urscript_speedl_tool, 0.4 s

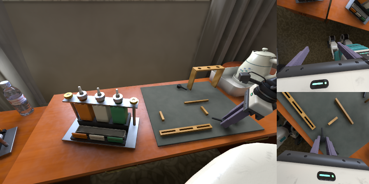R 362 399 320, -21 97 16, 61 0 80, 24. L -367 65 -81, 0 100 0, 83 0 56, 128. Base. Head -34 37. Camera 432, 0 61 79, 100 0 0

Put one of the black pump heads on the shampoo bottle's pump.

speedl(in_tool([0.140, -0.033, -0.052, 0.00, 0.00, -0.01]), a=5) # right
rq_move(255) # right
speedl(in_tool([0.000, 0.000, 0.000, 0.00, 0.00, 0.00]), a=5) # left
rq_move(0) # left
set_base([0.000, 0.000, 0.000])
set_head([0.00, 0.00])
